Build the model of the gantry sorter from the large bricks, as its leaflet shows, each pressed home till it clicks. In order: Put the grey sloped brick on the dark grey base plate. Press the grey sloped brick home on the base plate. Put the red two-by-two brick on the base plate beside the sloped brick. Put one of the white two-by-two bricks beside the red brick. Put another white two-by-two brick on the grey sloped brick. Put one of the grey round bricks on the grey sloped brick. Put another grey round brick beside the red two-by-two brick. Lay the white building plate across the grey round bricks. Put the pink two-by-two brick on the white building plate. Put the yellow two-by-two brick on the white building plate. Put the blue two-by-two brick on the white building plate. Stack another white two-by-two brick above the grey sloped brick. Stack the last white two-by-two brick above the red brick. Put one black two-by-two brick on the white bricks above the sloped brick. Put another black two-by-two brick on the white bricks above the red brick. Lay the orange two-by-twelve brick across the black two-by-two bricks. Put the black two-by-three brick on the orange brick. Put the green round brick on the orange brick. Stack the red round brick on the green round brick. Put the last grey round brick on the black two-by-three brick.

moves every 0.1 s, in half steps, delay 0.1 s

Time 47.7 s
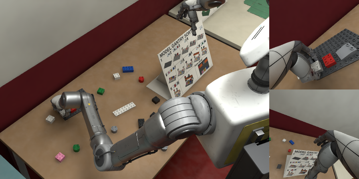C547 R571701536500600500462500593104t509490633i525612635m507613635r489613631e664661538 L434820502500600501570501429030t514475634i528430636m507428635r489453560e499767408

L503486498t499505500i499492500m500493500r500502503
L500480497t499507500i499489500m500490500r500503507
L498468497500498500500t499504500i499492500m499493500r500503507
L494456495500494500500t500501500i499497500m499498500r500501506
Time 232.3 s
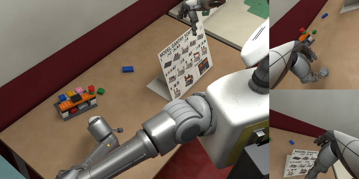C547 R572701536500600500462500593104t509490633i525612635m507613635r489613631e664661539 L483808459500600500525500403044t514479634i526419635m506419635r489456571e473726354

L502528496
L503512498
hold
hold
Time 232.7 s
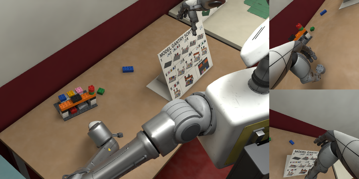C547 R572701536500600500462500593104t509490633i525612635m507613635r489613631e664661539 L483812458500600500525500403044t514479634i526419635m506419635r489456571e474729353

hold
L500520500t500498500i500501500m500501500
L500540500t501495500i500504500m500505500
L502540499
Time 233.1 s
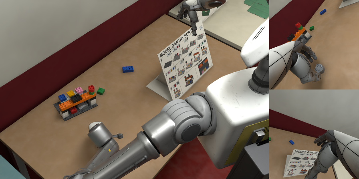C547 R572701536500600500462500593104t509490633i525612635m507613635r489613631e664661539 L483817458500600500525500403041t514477634i526420635m506421635r489456571e476732354

L502528499t501496500i500504500m500505500
L502514499t501496500i500504500m500504500
Li500504500m500504500
Lt501496500i500504500m500505500
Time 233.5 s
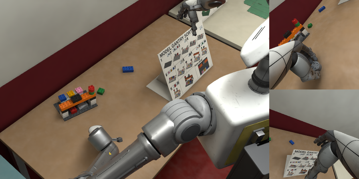C547 R572701536500600500462500593104t509490633i525612635m507613635r489613631e664661539 L483821458500600500525500403031t515473634i526425635m506426635r489456571e478735354

Lt501496500i500504500m500504500
Lt500501500i500504500m501500500
Lt500499500i500499500m500501500
Lt502483495i499506498m500508497r500500499
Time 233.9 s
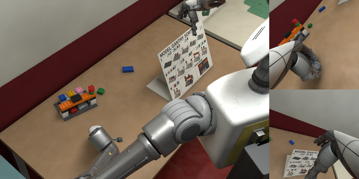C547 R572701536500600500462500593104t509490633i525612635m507613635r489613631e664661539 L483821458500600500526500403028t515473634i526429635m507428635r489456571e478735354

Lt504467489i498513496m499515494r500500497
Lt504463485i498518494m499518492
Lt504465486r500500497
L503494500t504465485i497520494m499520492r500500497
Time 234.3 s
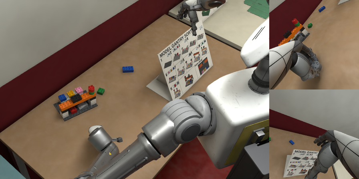C547 R572701536500600500462500593104t509490633i525612635m507613635r489613631e664661539 L483821458500600500526500403023t516468634i526429635m506429635r489456568e478735354

L503472500t504465485r500500497
L501446502t504464485r500500497
L499418506500502500500t504464484i497519493r500499497
L494398512500504500500t504464484m501518491r500499497e450416516
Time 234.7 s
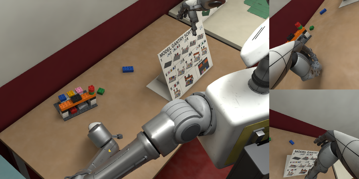C547 R572701536500600500462500593104t509490633i525612635m507613635r489613631e664661539 L482810459500600500525500403022t515468634i526429635m505430635r489456564e474728354

L484394526500506500500t504462483i497520493m501519491
L474402539500510500500t504460481i497521492m500520490r500499498
L463416558500514500500t504460481
L454432573500518500500t504460481r500499499
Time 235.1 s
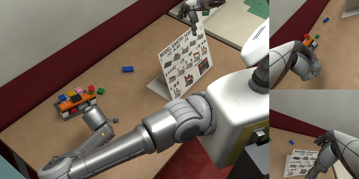C547 R572701536500600500462500593104t509490633i525612635m507613635r489613631e664661539 L476790468499600500518500402022t516468634i526429635m506430635r489454561e463709362

L445452581500520500500t504460482r500499499
L441468586500522500500t504461482
L441480589500522500500t504460482
L439488590501522502500t504460481
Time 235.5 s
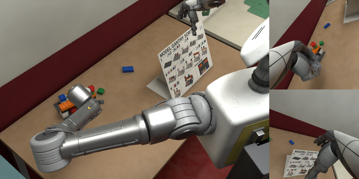C547 R571701536500600500462500593104t509490633i525612635m507613635r489613631e664661539 L464783487500600499502499400022t515468634i526429635m506430635r489453560e456701379

L439498590501522502500t504460481
L441508586501520502500t504460482
L455520571501516502500t504460482
L470530551501512502500t504460482
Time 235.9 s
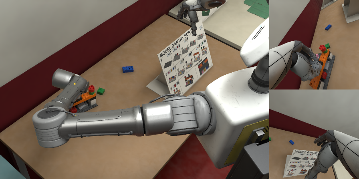C547 R571701536500600500462500593104t509490633i525612635m507613635r489613631e664661538 L451785505500600500487500401022t515468634i526429635m506430635r489453560e455703399

L484530526501508502500t504460482
L496522508t503460482
L500510497t503460482
L502502496t503460482
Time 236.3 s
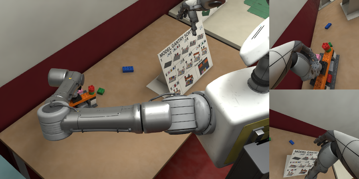C547 R572701536500600500462500593104t509490633i525612635m507613635r489613631e664661538 L448791509500600500483500401022t515468634i526429635m506430635r489453560e456707404

Lt503460482
Lt503460482
L503500500t503460482
L503508500t503460482
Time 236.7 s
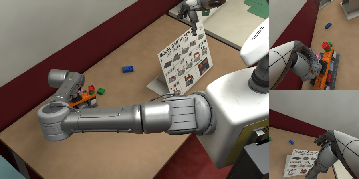C547 R572701536500600500462500593104t509490633i525612635m507613635r489613631e664661538 L448791509499600500483500401022t515468634i526429635m506430635r489453560e456707404

L504516499502502499500t503460482
L503516498t503461482
L502508499t503461482
L503502500t503461482
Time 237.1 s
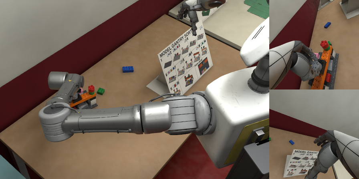C547 R571701536500600500462500593104t509490633i525612635m507613635r489613631e664661538 L448794509500600501482501402022t515468634i526430635m506430635r489453560e456709405

L504500502t503460482
L503500500t503460482
L500500497t503460482i496521492
L503500493t503460482
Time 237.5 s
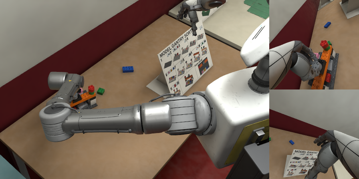C547 R572701536500600500462500593104t509490633i525612635m507613635r489613631e664661538 L448795509500600501482501402022t515468634i526430635m506430635r489453560e456709405

L505500494t503461482
L508502497t503461482
L507502500t502460482
L506502501t502460482
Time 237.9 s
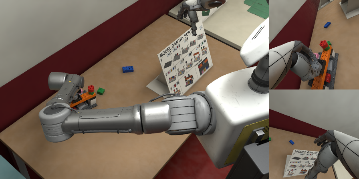C547 R571701536500600500462500593104t509490633i525612635m507613635r489613631e664661539 L448795509500600501482501402022t515469634i525429635m506430635r489453560e456709405

L503504500t502460482
L502508499t502460482
L503512498t502460482
L503516498t502460482
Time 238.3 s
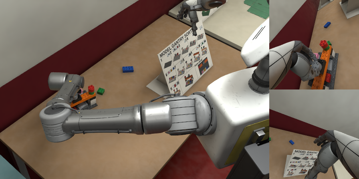C547 R572701536500600500462500593104t509490633i525612635m507613635r489613631e664661539 L448795509500600501482501402022t515469634i525429635m506431635r489453560e456710405

L503518498t502460482
L503516498t502460481i498521492m500519491
Lt502460481
Lt502460481
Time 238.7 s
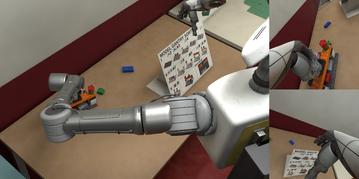C547 R572701536500600500462500593104t509490633i525612635m507613635r489613631e664661539 L448796509500600502482501402022t515469634i526431635m507431635r489453560e457710405

Lt502460482
Lt500468488i497515495m499514494
L504506495t500489498i499505499m500505499
L505500497t500501500i500499500m500499500
L503498498
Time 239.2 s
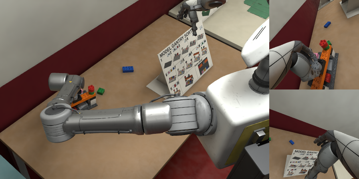C547 R572701536500600500462500593104t509490633i525612635m507613635r489613631e664661539 L448796509500600501482501402025t515471634i526430635m506430635r489453560e457710405

Li500499500m500499500
L505496497t500499500i500499500
L505492497t500502500i500497500m500497500
L503488498t499506500i500493500m500493500r500501503
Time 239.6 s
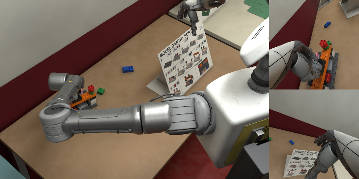C547 R572701536500600500462500593104t509490633i525612635m507613635r489613631e664661538 L448795509500600501482501402029t515472634i526427635m506428635r489453560e456710405

L503478498t499509500i500490500m501488500r500501505
L503462498t498509500i500489500m500489500r500501506
L502442496t498509500i500489500m500490500r500501506
L502420486r500501505
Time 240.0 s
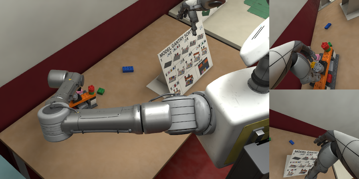C547 R571701536500600500462500593104t509490633i525612635m507613635r489613631e664661538 L448788509500600501482501402053t513483634i526414635m507415635r489455567e455705403

L506406474i500498500r500501504e489438474
L506406454e490426458
L505416435t500501500
L505428418
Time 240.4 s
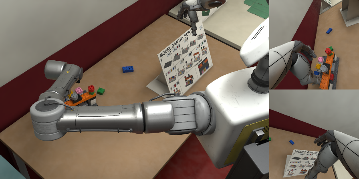C547 R572701536500600500462500593104t509490633i525612635m507613635r489613631e664662538 L448769500499600501482501402059t512487634i526412635m507412635r489456571e453690392

L504440409
L505450403
L505454403496500498500
L505458415
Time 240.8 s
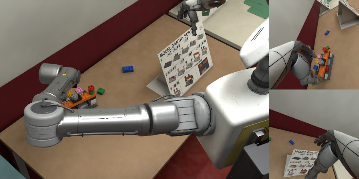C547 R571701536500600500462500593104t509490633i525612635m507613635r489613631e664662538 L449757480499600501482501402059t512487634i526412635m507412635r489456571e457671376

L505462435
L504470460
L503478480
L501488492
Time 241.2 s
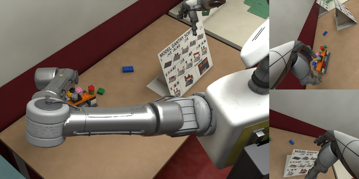C547 R572701536500600500462500593104t509490633i525612635m507613635r489613631e664662538 L449751470500600500482500402059t512487634i526412635m507412635r489456571e461660370

hold
hold
hold
hold
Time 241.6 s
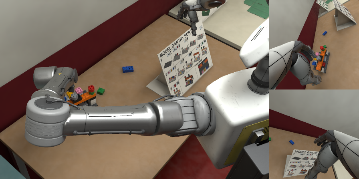C547 R571701536500600500462500593104t509490633i525612635m507613635r489613631e664662538 L449751470500600500482500402059t512487634i526412635m507412635r489456571e461660369

hold
hold
hold
hold
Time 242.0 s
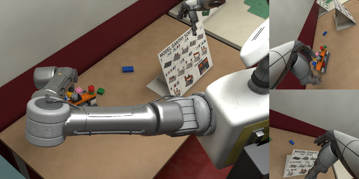C547 R572701536500600500462500593104t509490633i525612635m507613635r489613631e664662538 L449750470500600500482500402059t512487634i526412635m507412635r489456571e461660369

hold
hold
hold
hold
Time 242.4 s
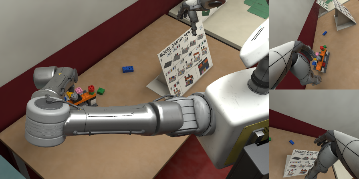C547 R572701536500600500462500593104t509490633i525612635m507613635r489613631e664662538 L449751470500600500482500402059t512487634i526412635m507412635r489456571e461660369

done
